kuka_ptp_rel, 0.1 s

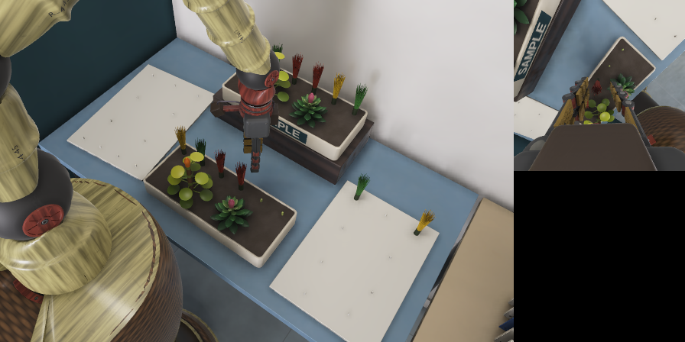R joints 10 3 54 96 1 26 38, 477 -78 208, 1 1 -100, -76 -65 -1, 46. Torso joints 377. Base. Camera -54 -436 1053, 48 32 -82, 58 -81 3

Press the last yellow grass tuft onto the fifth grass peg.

PTP_REL {A1 2.00, A2 1.36, A3 -0.87, A4 -1.76, A5 -0.44, A6 1.31, A7 -3.97}
